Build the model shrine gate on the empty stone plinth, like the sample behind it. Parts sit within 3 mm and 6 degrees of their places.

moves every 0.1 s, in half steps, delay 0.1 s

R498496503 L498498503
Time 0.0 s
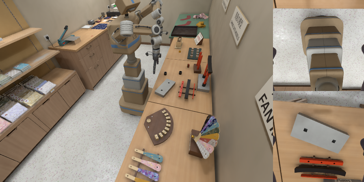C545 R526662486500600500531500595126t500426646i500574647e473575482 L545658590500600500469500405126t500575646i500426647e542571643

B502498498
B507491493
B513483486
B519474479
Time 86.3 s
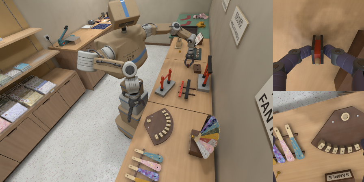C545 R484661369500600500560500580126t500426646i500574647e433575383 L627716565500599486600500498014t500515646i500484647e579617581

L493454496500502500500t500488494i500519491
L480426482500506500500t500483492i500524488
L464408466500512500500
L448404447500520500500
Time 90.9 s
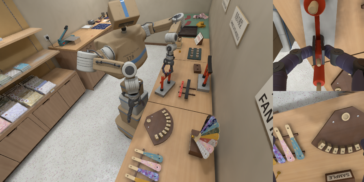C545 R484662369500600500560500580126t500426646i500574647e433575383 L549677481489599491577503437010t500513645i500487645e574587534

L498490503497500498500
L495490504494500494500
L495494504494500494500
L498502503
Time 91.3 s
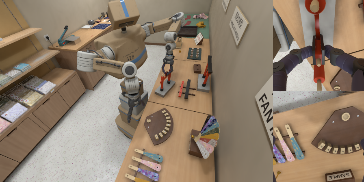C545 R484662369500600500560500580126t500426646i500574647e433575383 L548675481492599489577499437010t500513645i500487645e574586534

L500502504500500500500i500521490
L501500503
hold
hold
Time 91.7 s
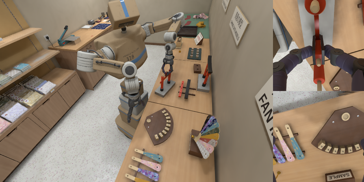C545 R484662369500600500560500580126t500426646i500574647e433575383 L548676481492599488577499437010t500513645i500487645e574586535

hold
hold
L500498504
L500498507
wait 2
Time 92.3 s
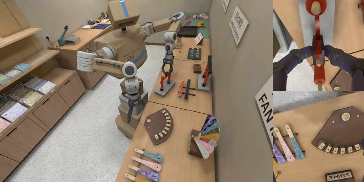C545 R484662369500600500560500580126t500426646i500574647e433575383 L549676481492599488577499437010t500513645i500487645e575586535

L501498503
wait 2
L499498502
L497500501
hold
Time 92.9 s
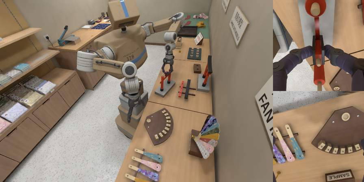C545 R484662369500600500560500580126t500426646i500574647e433575383 L549676481492599488577499437010t500513645i500487645e575586535

hold
hold
L500500504
L500502504
L498502503
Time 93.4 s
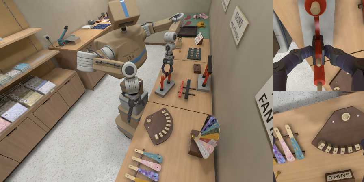C545 R484662369500600500560500580126t500426646i500574647e433575383 L549677481492599488577499437010t500513645i500487645e575586535

L499502502
hold
L500502504
L500502504
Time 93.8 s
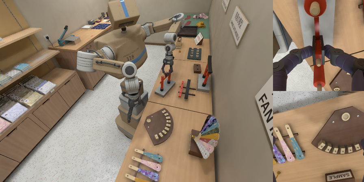C545 R484662369500600500560500580126t500426646i500574647e433575383 L549678481492599488577499437010t500513645i500487645e575587534

L498504503
L499506502
L499504502
L500502504
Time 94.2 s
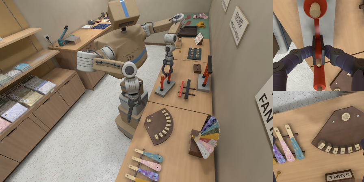C545 R484662369500600500560500580126t500426646i500574647e433575383 L549679481492599488577499437010t500513645i500487645e575588534

hold
hold
L499498502
hold
Li500521491
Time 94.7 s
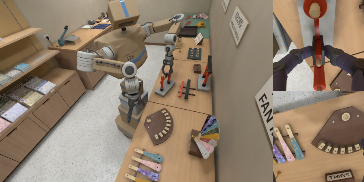C545 R484662369500600500560500580126t500426646i500574647e433575383 L549679481492599488577499437010t500513645i500487645e575588534

L500498504
hold
hold
Lt500492497i500511496
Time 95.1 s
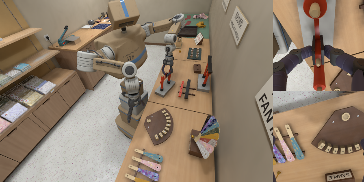C545 R484662369500600500560500580126t500426646i500574647e433575383 L549679481492599488577499437010t500513645i500486645e575588534

Lt500501500i500501500
Lt500502500i500498500
Lt500504500i500496500
Lt500511500i500489500
Lt500518500i500482500
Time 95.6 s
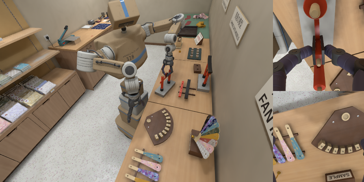C545 R484662369500600500560500580126t500426646i500574647e433575383 L549679481492599488577499437015t500516645i500485646e575588534

L498498503t500514501i500486501
hold
hold
hold
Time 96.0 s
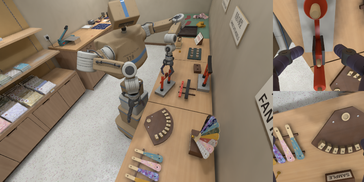C545 R484662369500600500560500580126t500426646i500574647e433575383 L549679481492599488577499437047t500532646i500469646e575588534

L500488504
L501470505
L504446509
L507420511500498500500
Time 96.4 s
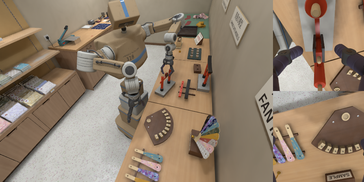C545 R484662369500600500560500580126t500426646i500574647e433575383 L549677481492599488577499437048t500533646i500468647e575587535

L515412511500496500500
L525422509503494499500
L535450504503492499500
L546484496502490501500
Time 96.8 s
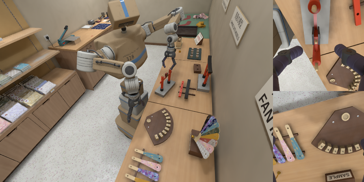C545 R484662369500600500560500580126t500426646i500574647e433575383 L552660483493599488579498439048t500533646i500468647e573577541

L558522492502488501500
L568558486501486498500
L569582484501484498500e511548472
L566598485501482498500
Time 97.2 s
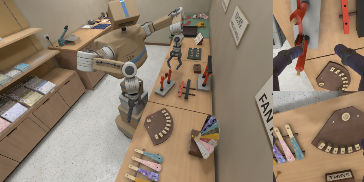C545 R484662369500600500560500580126t500426646i500574647e433575383 L562661481493599489583500445048t500533646i500468647e574580540

L559604485501482498500
L555606488501482498500
L550600489499484497500
L542590492499488497500
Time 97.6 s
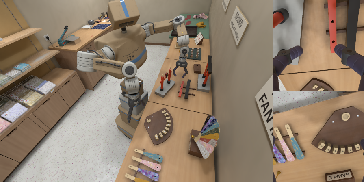C545 R484662369500600500560500580126t500426646i500574647e433575383 L578685477494599491591501458048t500533646i500468647e576594533

L531568495499492497500
L520546498
L510526499
L503510499
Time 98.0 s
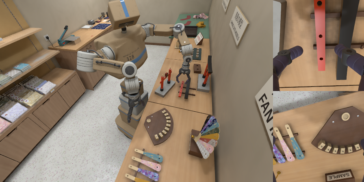C545 R484662369500600500560500580126t500426646i500574647e433575383 L586701475495599491593501463048t500533646i500468647e575605528

hold
hold
hold
L498516503t500495500i500505500
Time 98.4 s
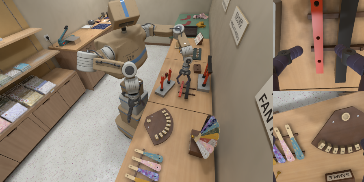C545 R484662369500600500560500580126t500426646i500574647e433575383 L586703474496599490593500463048t500533646i500468647e575606528

L497536501
L495550497t500495500i500505500
L495556497498500499500t500495500i500505500
L497546498t500495500i500505500
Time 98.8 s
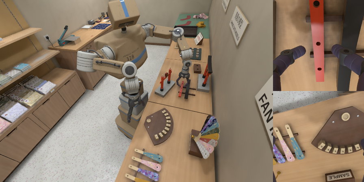C545 R484662369500600500560500580126t500426646i500574647e433575383 L586710474496599491593500463039t500528646i500473647e574611526

L498528499t500495500i500505500
L497512501t500495500i500505500
L498502503t500495500i500505500
Lt500495500i500505500
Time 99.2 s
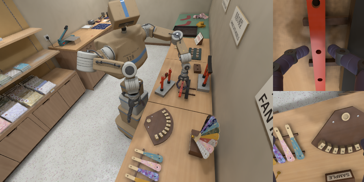C545 R484662369500600500560500580126t500426646i500574647e433575383 L585717473496599490593500463028t500522646i500478646e572617524

Lt500495500i500505500
Lt500495500i500505500
Lt500495500i500505500
Lt500495498i500507497
L498494503t500487494i500520491
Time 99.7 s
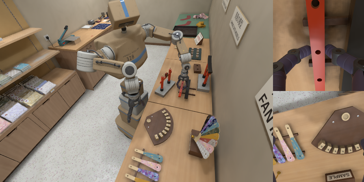C545 R484662369500600500560500580126t500426646i500574647e433575383 L585717473496599490593500463017t500516647i500483647e573617524

L498480503t500479489i500532483
L498458503t500477488i500533482
L494430506500504500500i500533482
L487406506500508500500e511432513
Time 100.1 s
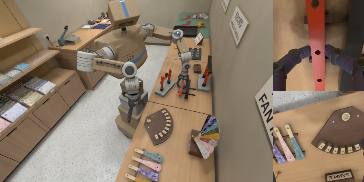C545 R484662369500600500560500580126t500426646i500574647e433575383 L585715473496599490593500463014t500515646i500484646e574614525

L474390508502512501500e505420515
L464382511502516501500e501418519
L448386514501520503500
L434392518501520503500
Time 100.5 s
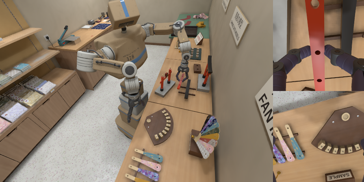C545 R484662369500600500560500580126t500426646i500574647e433575383 L580691474496599490590499456014t500514645i500484646e575597530

L422400520502520501500
L414408522502520501500
L414422522501518503500
L419436520501514503500
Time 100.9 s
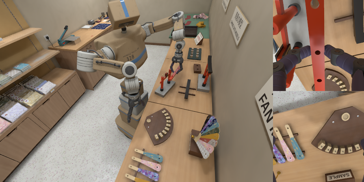C545 R484662369500600500560500580126t500426646i500574647e433575383 L565669478495599491582499443014t500514645i500484646e574583536

L433460517502510501500e487470499
L448484514502506501500e491484492
L467506509e497502489
L484518504
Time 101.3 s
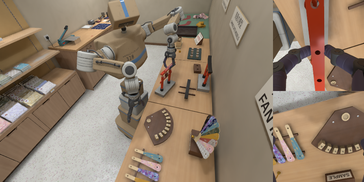C545 R484662369500600500560500580126t500426646i500574647e433575383 L552661481494599491577499437014t500514645i500484646e571576537

L495516504
hold
L498498503
hold
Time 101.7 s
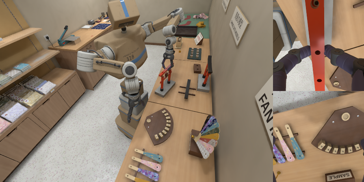C545 R484662369500600500560500580126t500426646i500574647e433575383 L549664481493599492577500436014t500514645i500484646e572578535

hold
hold
L501500503
L502504501501500503500
L502508501502500504500
